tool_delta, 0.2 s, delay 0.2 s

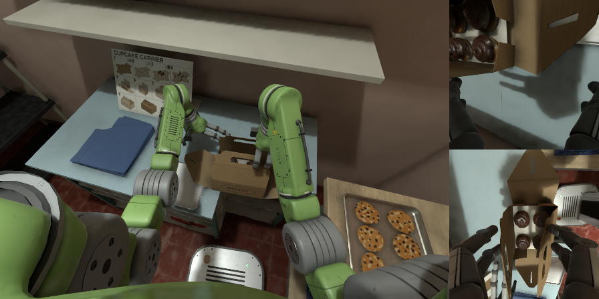R 130 551 344, 2 99 11, -18 11 -98, 81, tips 19 -51 146, 18 46 146, -18 56 147, -18 -45 145. L -78 667 471, 34 94 -7, -92 34 18, 126, tips 18 101 127, 18 -100 130, -18 -102 129, -18 102 129. Base. Head 8 57. Camera 756, 0 84 54, 100 0 0

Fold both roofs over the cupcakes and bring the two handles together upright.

R501509523488500500495t500512493i500506501m500501500r500502501 L500500499500500500500t500499501i500498499m500500500r500500500 B500500500
